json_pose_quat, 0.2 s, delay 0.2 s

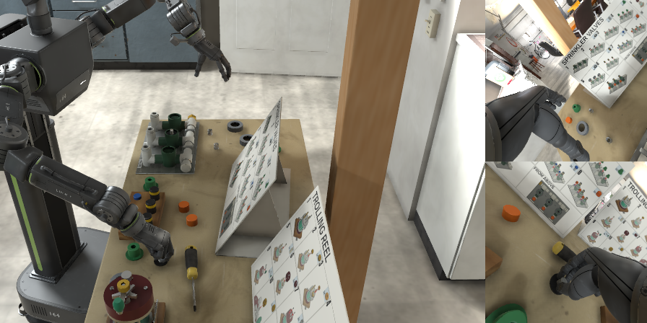R 608 -438 33, 0 0 -100, 97 24 0, 4, tips 13 31 104, 21 47 106, 5 48 105, -8 33 49, -18 33 44. L 555 122 279, 0 0 -100, -100 0 0, 81, tips 13 10 103, 18 -89 104, 3 -90 105, -11 -90 102, -24 -88 86. Base. Camera 1089 -1310 995, -24 79 -56, 96 29 1
{"right": {"position": [0.608, -0.438, 0.033], "rotation": [0.002, 0.615, 0.789, 0.001], "gripper": 0.004, "thumb": [0.013, 0.031, 0.104], "index": [0.021, 0.047, 0.106], "middle": [0.005, 0.048, 0.105], "ring": [-0.008, 0.033, 0.049], "little": [-0.018, 0.033, 0.044]}, "left": {"position": [0.555, 0.122, 0.279], "rotation": [0.000, 0.707, -0.707, -0.001], "gripper": 0.081, "thumb": [0.013, 0.010, 0.103], "index": [0.018, -0.089, 0.104], "middle": [0.003, -0.090, 0.105], "ring": [-0.011, -0.090, 0.102], "little": [-0.024, -0.088, 0.086]}, "base": [0.000, 0.000, 0.000]}

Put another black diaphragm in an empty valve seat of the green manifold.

{"right": {"position": [0.579, -0.362, 0.087], "rotation": [0.001, 0.614, 0.789, 0.001], "gripper": 0.000, "thumb": [0.014, 0.042, 0.100], "index": [0.019, 0.040, 0.104], "middle": [0.005, 0.042, 0.103], "ring": [-0.008, 0.034, 0.047], "little": [-0.018, 0.034, 0.043]}, "left": {"position": [0.555, 0.123, 0.279]}}
